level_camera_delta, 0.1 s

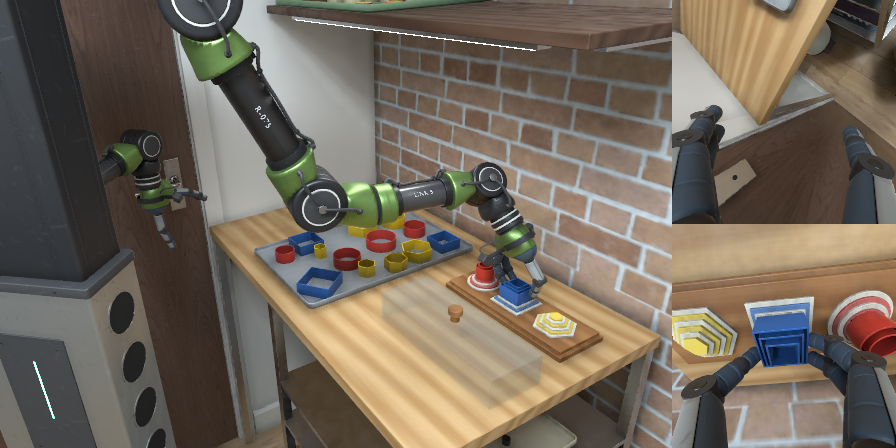R 357 621 977, 23 96 14, -50 0 87, 48, tips 0 -33 145, 12 32 147, -12 32 147. L -416 582 1289, 38 80 46, -42 60 -68, 126, tips 0 75 145, 12 -74 147, -12 -74 147. Base. Camera 682, -2 43 90, 100 4 0

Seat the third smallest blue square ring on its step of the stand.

R499486501500500500507t500496500i500504500m500504500 L500500500 B500500500
